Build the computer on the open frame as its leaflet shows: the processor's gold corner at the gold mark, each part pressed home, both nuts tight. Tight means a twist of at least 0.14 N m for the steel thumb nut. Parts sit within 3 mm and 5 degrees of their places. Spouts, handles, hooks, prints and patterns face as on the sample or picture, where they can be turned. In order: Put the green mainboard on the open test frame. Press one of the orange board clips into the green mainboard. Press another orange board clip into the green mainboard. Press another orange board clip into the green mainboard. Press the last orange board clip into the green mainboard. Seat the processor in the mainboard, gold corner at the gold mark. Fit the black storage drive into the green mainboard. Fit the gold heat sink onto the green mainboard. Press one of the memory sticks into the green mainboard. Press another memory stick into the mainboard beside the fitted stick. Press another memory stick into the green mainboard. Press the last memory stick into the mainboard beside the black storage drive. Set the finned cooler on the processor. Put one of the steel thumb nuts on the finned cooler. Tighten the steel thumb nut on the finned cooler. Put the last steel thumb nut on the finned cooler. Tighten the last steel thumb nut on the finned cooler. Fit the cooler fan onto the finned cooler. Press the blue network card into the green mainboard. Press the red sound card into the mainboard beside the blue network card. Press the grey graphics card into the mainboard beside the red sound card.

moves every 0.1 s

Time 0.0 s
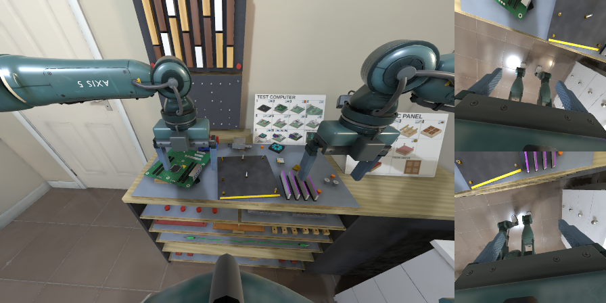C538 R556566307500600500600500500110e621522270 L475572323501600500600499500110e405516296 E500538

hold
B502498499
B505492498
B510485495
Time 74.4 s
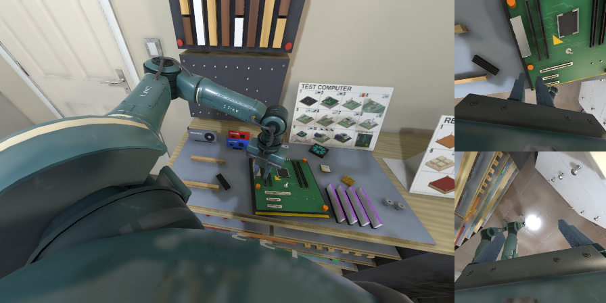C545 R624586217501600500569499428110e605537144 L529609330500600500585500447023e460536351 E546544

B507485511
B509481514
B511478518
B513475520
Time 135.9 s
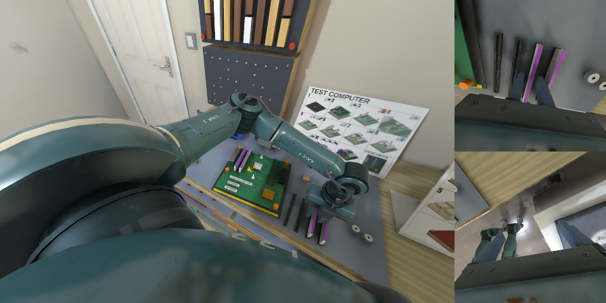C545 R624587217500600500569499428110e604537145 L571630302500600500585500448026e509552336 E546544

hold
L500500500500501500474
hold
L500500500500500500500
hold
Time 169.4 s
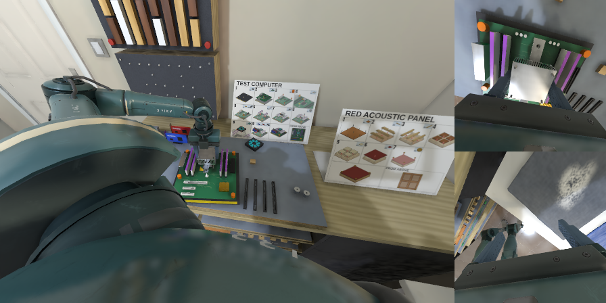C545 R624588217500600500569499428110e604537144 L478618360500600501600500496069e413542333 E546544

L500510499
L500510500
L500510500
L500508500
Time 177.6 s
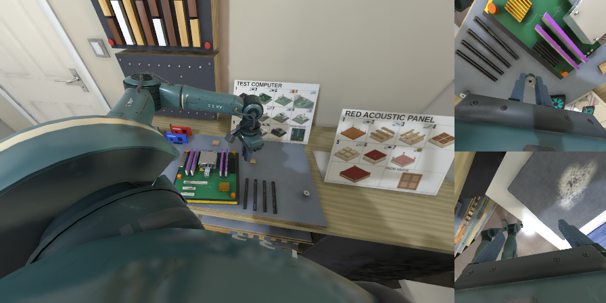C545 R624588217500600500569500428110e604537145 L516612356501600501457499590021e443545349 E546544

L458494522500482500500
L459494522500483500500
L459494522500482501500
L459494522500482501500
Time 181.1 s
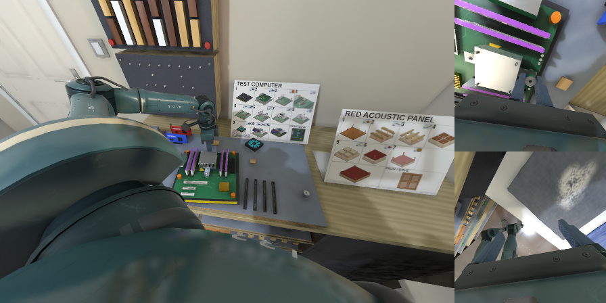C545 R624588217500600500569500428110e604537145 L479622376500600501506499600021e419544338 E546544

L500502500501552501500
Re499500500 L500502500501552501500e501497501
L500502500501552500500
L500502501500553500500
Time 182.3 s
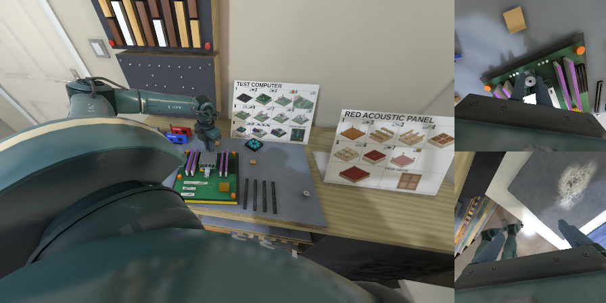C545 R624588217500600500569500428110e604538145 L479622376500600501572501431020e419544338 E546544

hold
L500502501501502500500
hold
hold
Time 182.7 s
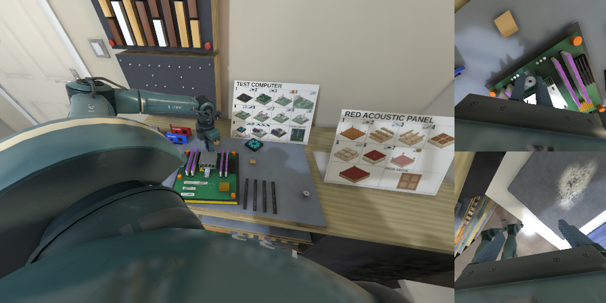C545 R624588217500600500569500428110e604538145 L479622376500600501565501424020e419544338 E546544

L500502501500500500510
L500502501500500500505
L501501500500496500500
L501500499500478500500
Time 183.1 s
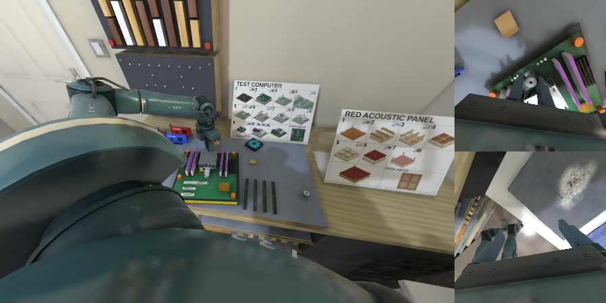C545 R624588217500600500569499428110e604538144 L479623376500600501566501425025e419544338 E546544

L500500499500459500500
L500500500500450500500
L500499501500448500500
L500500500500448500500
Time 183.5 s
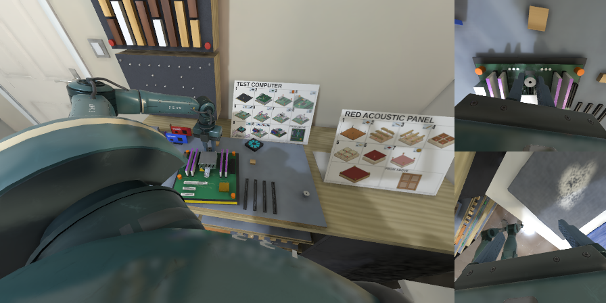C545 R624588217500600500569500428110e604538145 L479623376500600501599500483025e419544338 E546544

L500500500500447500500
L500500500499447499500
L500500500499447499500
L500500500500448500500
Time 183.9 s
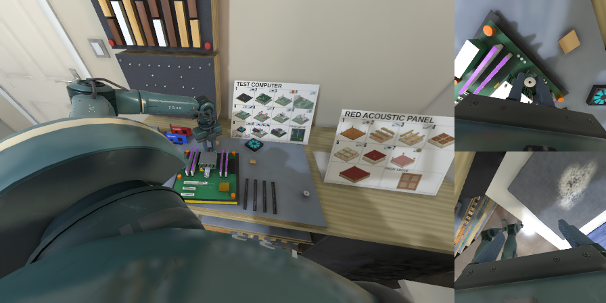C545 R624588217500600500569500428110e604538145 L479623376500600501581499558025e419544338 E546544

L500500500500447500500
L500500500500448500500
L500500500500448500500
L500500500500448499500
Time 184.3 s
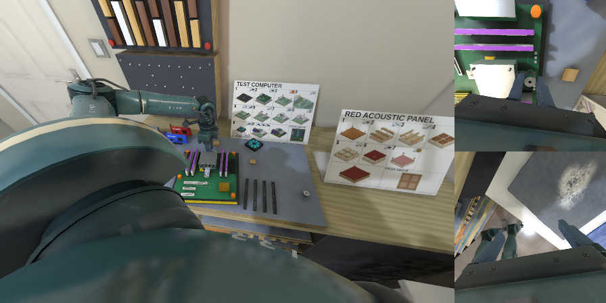C545 R624588217500600500569500428110e604538145 L479623376500600501516499599025e419545338 E546544

L500500500500447499500
L500500500499447500500
L500500500499447500500
L500500500500448500500
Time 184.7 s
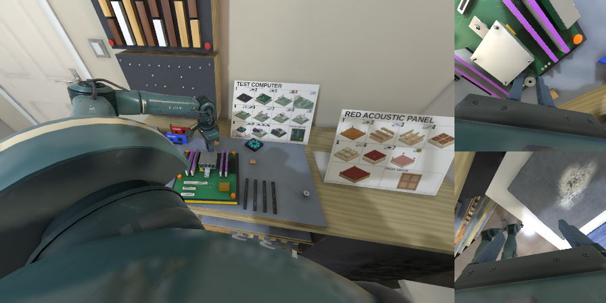C545 R624588217500600500569500428110e604538145 L479623376500600501441499581025e419545338 E546544

L500500500500448500500
L500500500500448500500e500497501
L500500500500447500500
L500500500500447499500
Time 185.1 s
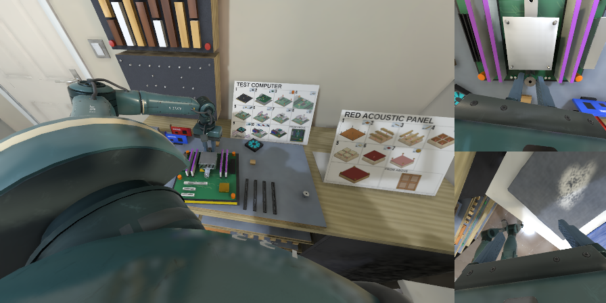C545 R624589217500600500569500428110e604538145 L479623376500600501401500516025e419545338 E546544

L500501500500447500500
L500500500500447500500
L500500500499447500500
L500500500499447499500
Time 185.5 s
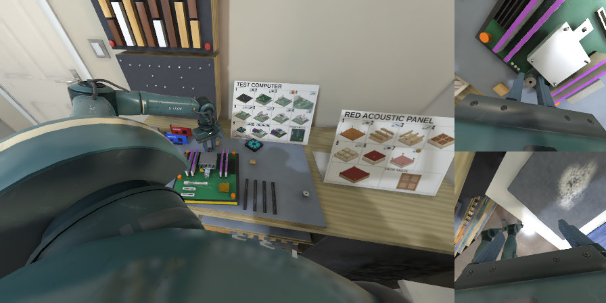C545 R624589217500600500569500428110e604538145 L479623376500600501419501441025e419545338 E546544

L500500500500452500500
L499499500500469500500
hold
L500499500
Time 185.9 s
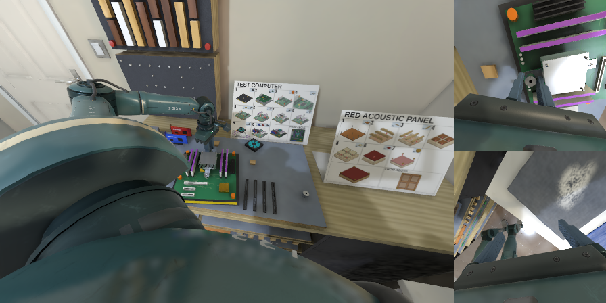C545 R624589217500600500569500428110e604538145 L478623376500600501454501411025e419545338 E546544

hold
L500500500500500500474
hold
hold
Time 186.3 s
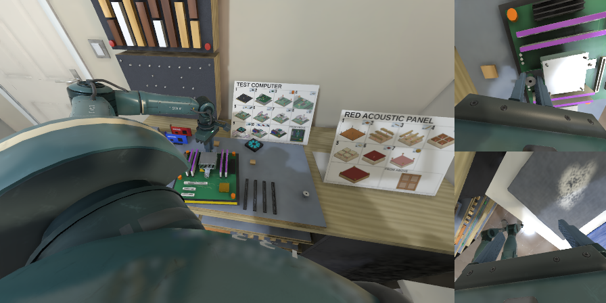C545 R624589217500600500569500428110e604538145 L479623376500600501454501411020e419545338 E546544

L500500500
L500500500500512500500
L500500500500533500500
L500500500501547500500
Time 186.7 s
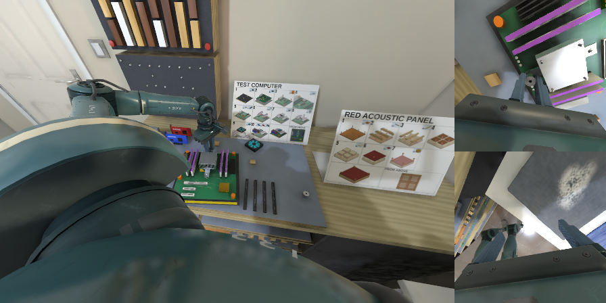C545 R624589217500600500569500428110e604538144 L479623376500600501429501430019e419545338 E546544

L500500500501551500500
L500500500501553500500
L500500500501553500500
L500500500501553500500
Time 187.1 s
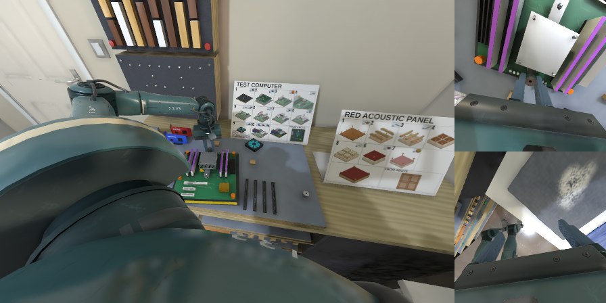C545 R624589217500600500569500428110e604538144 L479623376500600501400500501019e419545338 E546544

L500500500501552500500
L499500500501552500500
L499500500501553500500
L499500500501553500500
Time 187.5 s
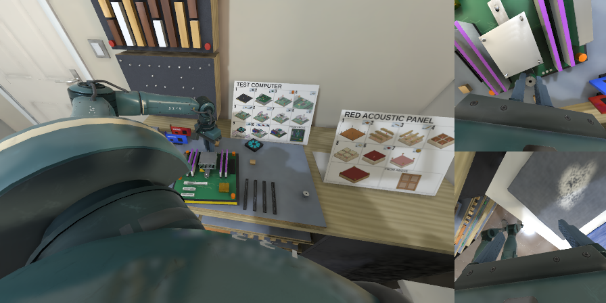C545 R624589217500600500569500428110e604538144 L479623376500600501429499571019e419545338 E546544

Re500501500 L499500500501552500500e500496501
L499500500501553500500
L499500500501553501500
L499500500501552501500
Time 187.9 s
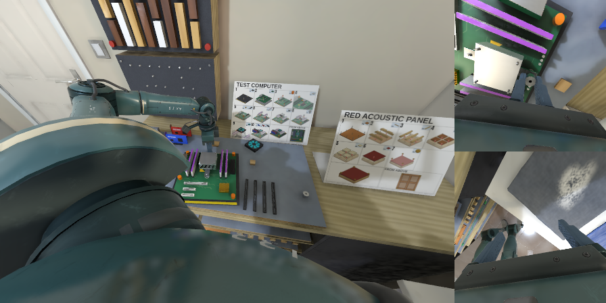C545 R624589217500600500569500428110e604538145 L479623376500600501500499600019e419545338 E546544

L499500500501553500500
L499499500501553500500
L499499501501552501500
L499499501501552501500
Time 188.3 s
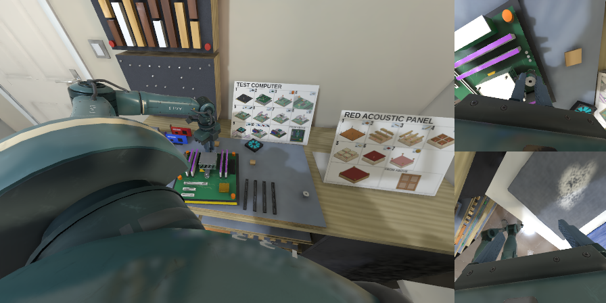C545 R624589217500600500569500428110e604538144 L479623376500600501570500571019e419545338 E546544

L499499501501553500500
L499499501501553500500
L499499501501553500500
L499499501501553500500
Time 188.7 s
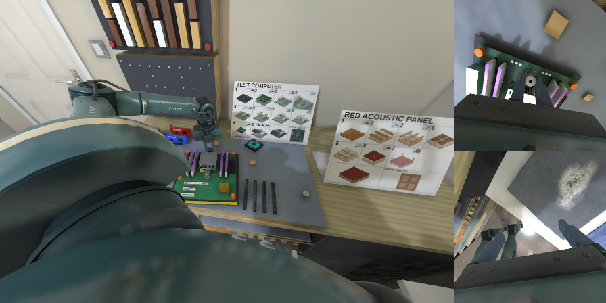C545 R624589217500600500569500428110e604538144 L479623376500600500600500499019e419545338 E546544

L499499501501553500500
L500499501501552500500
L500499501501552500500
L500499501501540499500
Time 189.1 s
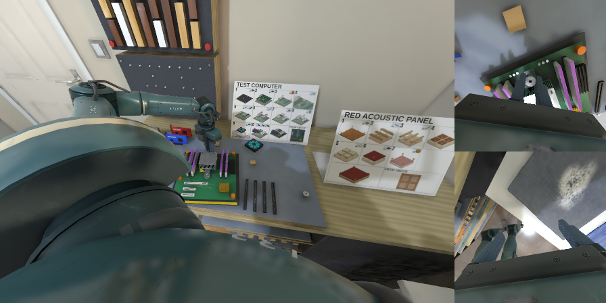C545 R624589217500600500569500428110e604538144 L479623376499600500572501431019e419546338 E546544

L500499501501521499500
hold
hold
L500499501501499500510
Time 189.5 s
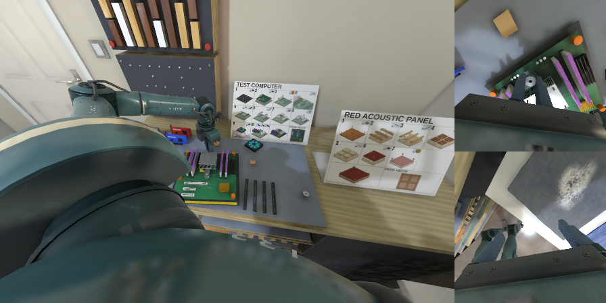C545 R624589217500600500569500428110e604538145 L479623376499600501564501423019e419546338 E546544

L500499501501499500506
hold
hold
L500500499500496499500
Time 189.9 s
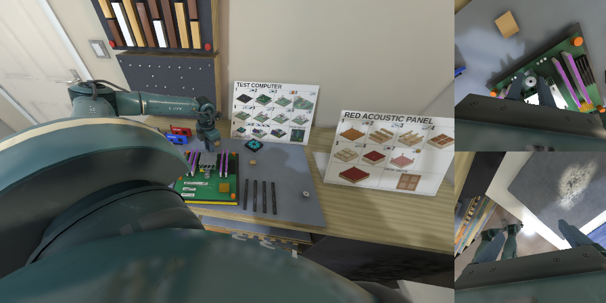C545 R624589217500600500569500428110e604538145 L479623376500600502565501424029e419545338 E546544

L500500499500477499500
L500500500500456500500
L500501500499446500500
L500501500499444500500
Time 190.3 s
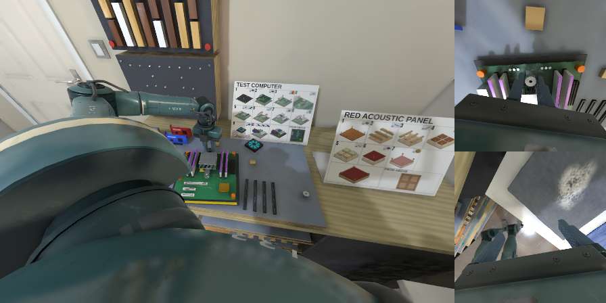C545 R624589217500600500569500428110e604538145 L478623376500600501598500478025e419546337 E546544

L500500500500444500500
L500500500500444500500
L500500500500444499500
L500500500500444499500
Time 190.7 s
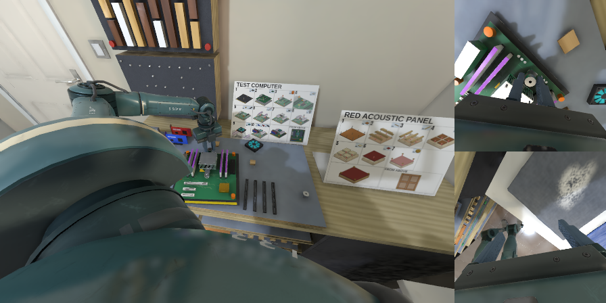C545 R624589217500600500569500428110e604538145 L478623376500600502582499557025e419546337 E546544

L500500500500444500500
L500500500499443500500
L500500500499444499500
L500500500500444499500
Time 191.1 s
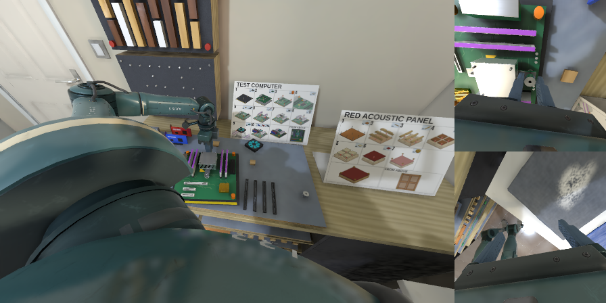C545 R624589217500600500569500428110e604538144 L478623376500600501511499599025e419546337 E546544

L500500500500444500500
L500500500500445500500
L500500500500445500500
L500500500500443500500
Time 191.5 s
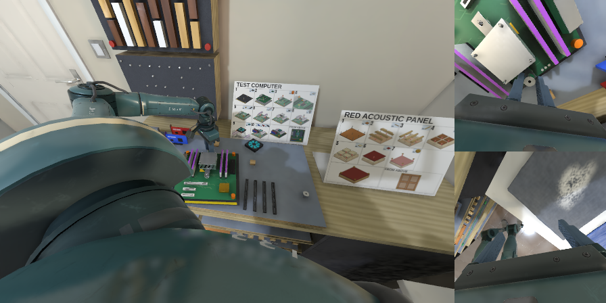C545 R624589217500600500569500428110e604538145 L478623376500600502434498575025e419546337 E546544

L500500500499443499500
L500500500499444499500
L500500500500443500500
L500500500500444500500
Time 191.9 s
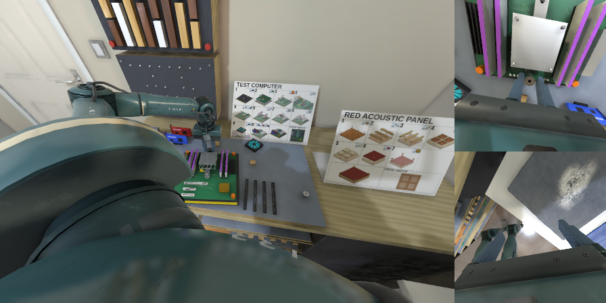C545 R624589217500600500569500428110e604538145 L479623376500600502400500501025e419546337 E546544

L500500500500444500500e501498502
L500500500499444500500
L501499500500443500500
L500500500500444500500
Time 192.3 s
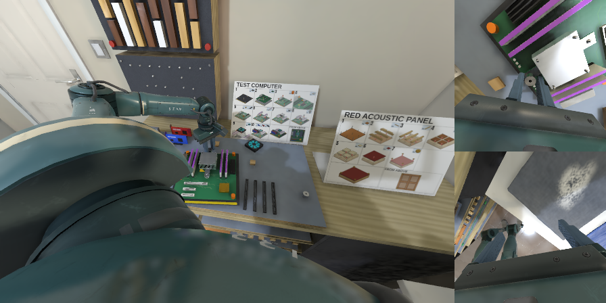C545 R624589217500600500569500428110e604538145 L479623376500600502432501426025e419546337 E546544

L500500500500444499500
L500501500499448499500
L500500500499464500500
L500500500500483500500
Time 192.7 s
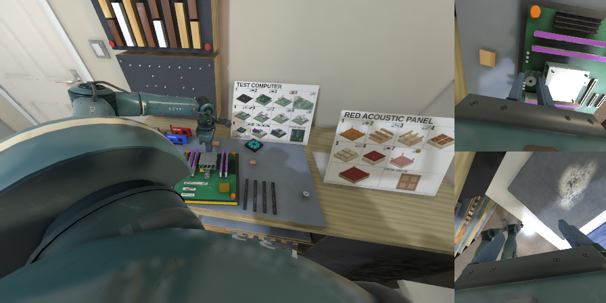C545 R624589217500600500569500428110e604538145 L479623376500600501489501401025e419546337 E546544

L500501500500494500500
hold
hold
L500500500500500500475
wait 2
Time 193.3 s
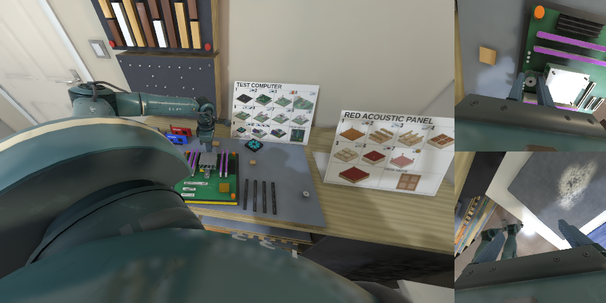C545 R624589217500600500569500428110e604538145 L479623376500600501492501400025e419546337 E546544

hold
hold
hold
L500500500501504500500
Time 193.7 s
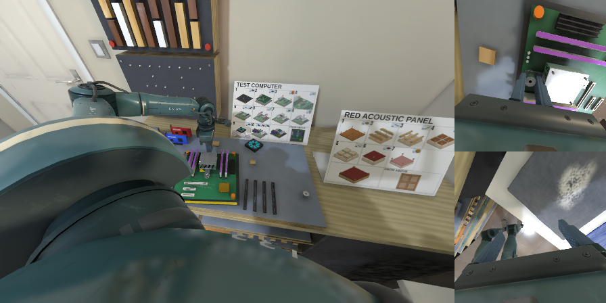C545 R624589217500600500569500428110e604538145 L479623376500600501491501400019e419546337 E546544

L500500500501522500500
L500500500500541500500
L500500500501551500500
L500500500501552500500
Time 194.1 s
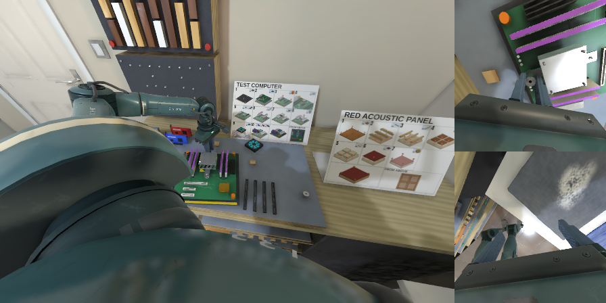C545 R624589217500600500569500428110e604538144 L479623376500600501436501423019e419546337 E546544

L500500500501552500500
L500500500501553500500
L500499500501553500500
L500499500501553500500
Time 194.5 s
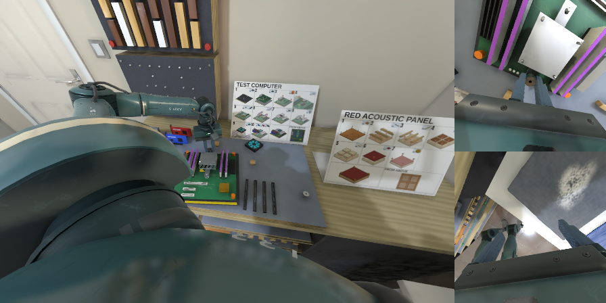C545 R624589217500600500569500428110e604538144 L479623376500600501401500490019e419547337 E546544

L500499500501553500500
L499499500501553500500
L499499500501552500500
L499499500501552500500e498496500
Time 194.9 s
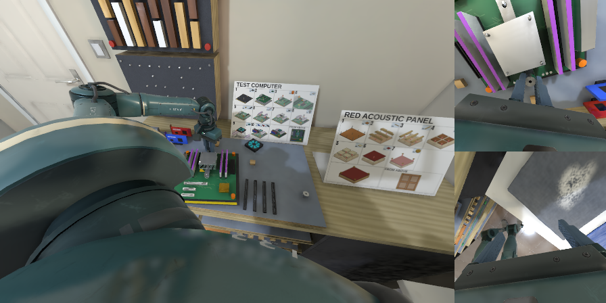C545 R624589217500600500569500428110e604538144 L479623376499600501423499563019e419547337 E546544

L499499500501552500500
L499499500501553500500
L499499500501552500500
L499499500501553500500
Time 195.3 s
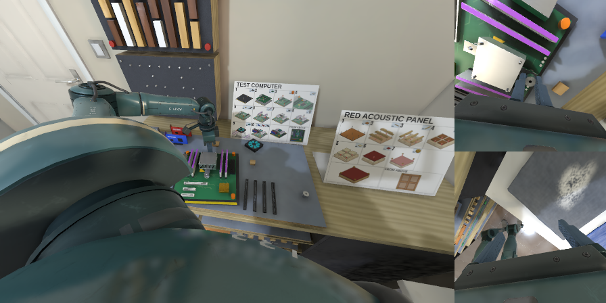C545 R624589217500600500569500428110e604538144 L479623376500600501490499600019e419546337 E546544

L499499500501553500500
L499499500501552500500
L499499500501552500500
L499499501501552500500
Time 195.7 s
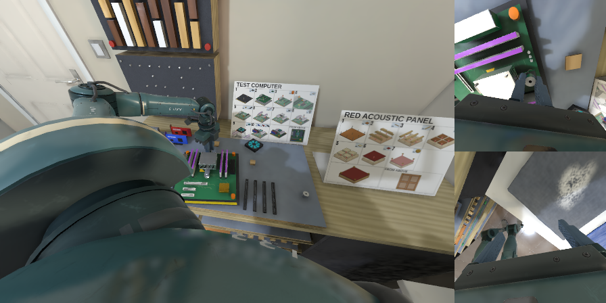C545 R624589217500600500569500428110e604538144 L479623376500600501564499577019e419546337 E546544

L499499501501553500500
L499499501501552500500
L499499501501552500500
L499499501501552500500
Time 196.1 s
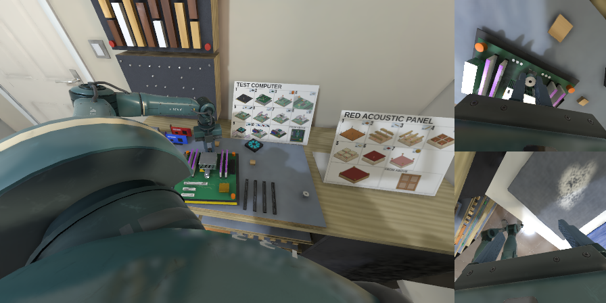C545 R624589217500600500569500428110e604538144 L479623376500600501599500510019e419546337 E546544

L499499501501552500500
L499499501501553500500
L500499501501552500500
L500499501501549499500
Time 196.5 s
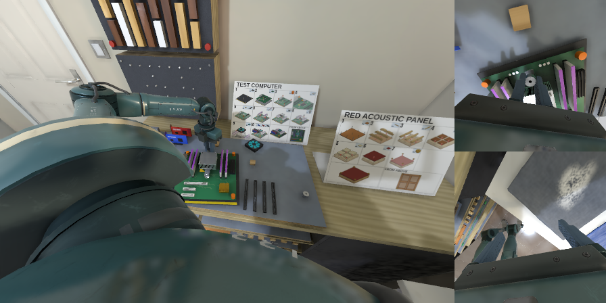C545 R624589217500600500569500428110e604538144 L479623376499600501578501438019e419547338 E546544

L500499501501531499500
hold
hold
hold
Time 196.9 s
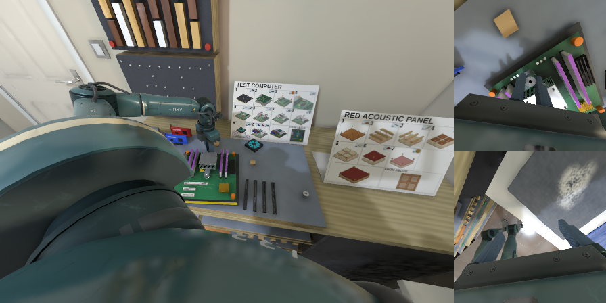C545 R624589217500600500569500428110e604538145 L479623376499600501565501424019e419547337 E546544

L500499501501500500510
L500499501501500500506
hold
hold
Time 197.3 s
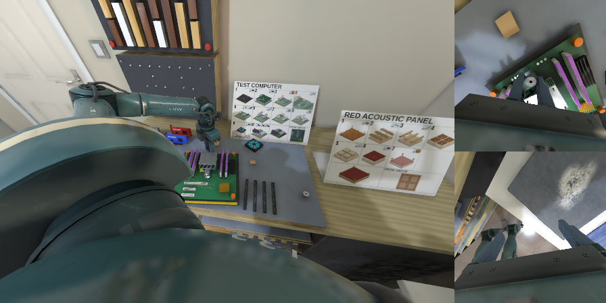C545 R624589217500600500569500428110e604538145 L479623376499600502565502424025e419547337 E546544

L500500499500487499500
L500500499500465499500
L500500500499450500500
L500500500499445500500
